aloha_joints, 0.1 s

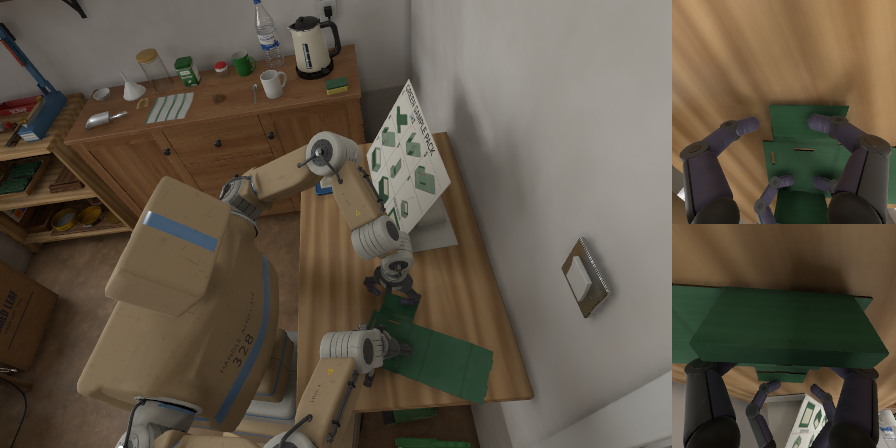R joints 113 5 -107 96 -50 10 21, 404 32 1, 11 40 -91, -97 25 -1, 29, tips 0 -24 128, 0 21 128. L joints 125 6 -123 89 -64 37 -25, 407 140 12, -10 3 -100, 96 -26 -10, 52, tips 0 34 133, 0 -35 134. Torso joints 372. Base. Camera 473 -294 922, -21 58 -79, 98 14 -16
[2.186, 0.107, -2.139, 1.552, -1.125, 0.640, -0.432, 0.42, 0.000, 0.034, 0.133, 0.000, -0.035, 0.134, 1.980, 0.093, -1.863, 1.679, -0.864, 0.167, 0.364, 0.23, 0.000, -0.024, 0.128, 0.000, 0.021, 0.128, 0.372, 0.000, 0.000, 0.000]

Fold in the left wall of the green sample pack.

[2.217, 0.136, -2.113, 1.623, -1.125, 0.588, -0.397, 0.24, 0.000, 0.023, 0.130, 0.000, -0.022, 0.131, 1.969, 0.090, -1.869, 1.677, -0.860, 0.164, 0.361, 0.28, 0.000, -0.026, 0.130, 0.000, 0.025, 0.131, 0.371, 0.000, 0.000, 0.000]
